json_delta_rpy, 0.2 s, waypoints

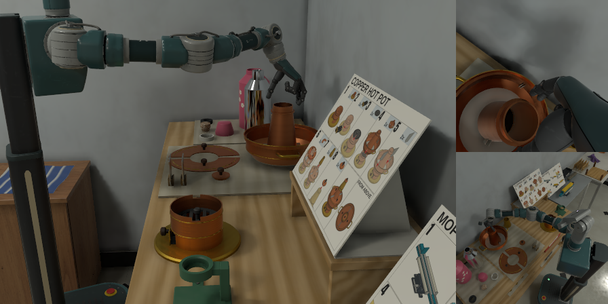R 751 -130 234, -20 8 -98, 92 -34 -22, 91, tips 15 -6 124, 24 100 125, 6 100 125, -10 40 66, -21 39 59. Base. Camera -64 -1535 623, 37 86 -34, 92 -40 -1

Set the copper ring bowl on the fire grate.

{"arm": {"position": {"x": 0.1, "y": 3.8, "z": -19.8}, "rotation": {"roll": 0.0, "pitch": -0.1, "yaw": -0.1}, "grip": 1.00, "thumb": {"thumb_x": 0.0, "thumb_y": -2.9, "thumb_z": -0.8}, "index": {"index_x": -0.1, "index_y": 2.8, "index_z": -0.1}, "middle": {"middle_x": 0.0, "middle_y": 3.5, "middle_z": -0.1}, "ring": {"ring_x": -0.1, "ring_y": -0.1, "ring_z": 0.0}, "little": {"little_x": 0.3, "little_y": 0.0, "little_z": 0.0}}}
